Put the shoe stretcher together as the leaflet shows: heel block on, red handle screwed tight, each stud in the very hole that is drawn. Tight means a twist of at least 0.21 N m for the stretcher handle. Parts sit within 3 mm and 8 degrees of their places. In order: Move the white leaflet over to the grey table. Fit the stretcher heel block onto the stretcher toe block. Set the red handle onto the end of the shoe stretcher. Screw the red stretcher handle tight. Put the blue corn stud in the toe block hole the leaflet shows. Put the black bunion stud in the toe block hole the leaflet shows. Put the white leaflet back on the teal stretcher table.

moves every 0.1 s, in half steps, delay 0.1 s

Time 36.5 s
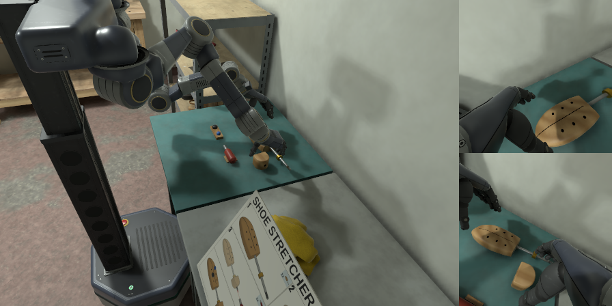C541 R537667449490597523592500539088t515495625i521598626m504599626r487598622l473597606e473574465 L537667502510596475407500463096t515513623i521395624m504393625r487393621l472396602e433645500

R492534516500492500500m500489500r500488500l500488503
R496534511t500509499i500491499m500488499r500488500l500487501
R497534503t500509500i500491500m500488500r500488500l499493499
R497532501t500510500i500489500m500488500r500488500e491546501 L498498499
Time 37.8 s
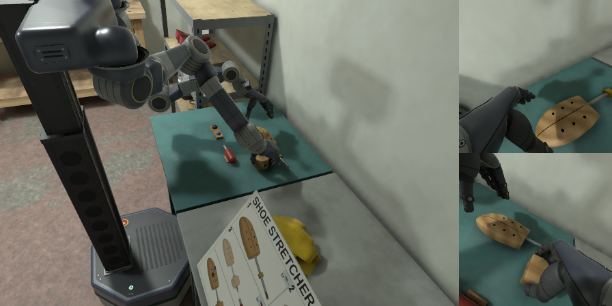C541 R536680452490597523590500543049t516515624i521579625m504579625r487573622l472574609e471587465 L537667502510596475407500463096t515513623i521395624m504393625r487393621l472396602e433645500

Rt502535490i500478496m500485497r501495499
Rt501529493i500481497m500488498
Rt500525495i500484498m500489499
Rt500521496i500486498m501491498r500497499
Rt500518497i500488498r500498500
Rt499517497i499489498r500499500
Rt500520497i499488498
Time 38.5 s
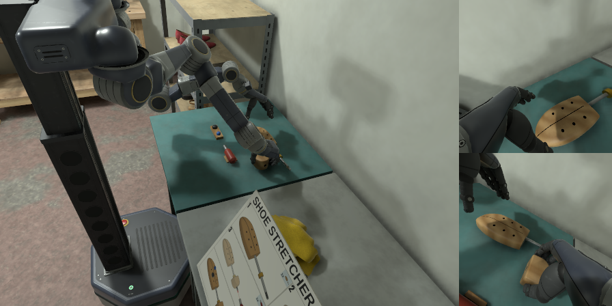C541 R536680452490597523590500543050t515513624i522578625m504578625r487572622l472573609e472587465 L537667502510596475407500463096t515513623i521395624m504393625r487393621l472396602e433645500

R501476498t501528494i499485497m500490498r500497499
R504444495t502534492i499482497m500488498
R520424487t502535491i499481496e514452497 L505506476
R539422472m500488497e530452488 L516514448
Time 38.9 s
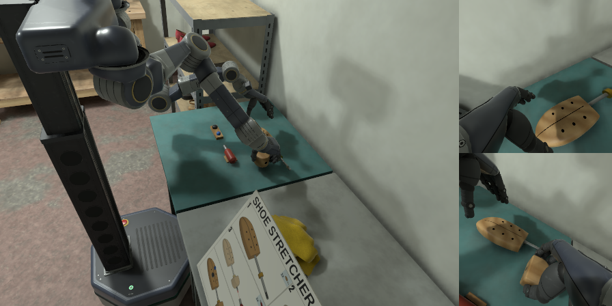C541 R538670450490597523590500543049t515514624i521578625m504578626r487571621l472573609e472580466 L537667500510596475407500463096t515513623i521395624m504393625r487393621l472396602e434645500

R561448453500502500500t501532493i500482497e555478470 L521518435502502501500
R579484441500504500500t501530493i500483497e574504454 L521520435
R587508438t501529494i500484497m501489497r501498500e578520445 L515514456
R586516440500502500500t501526495i499485498m501490498e574534437 L505504483
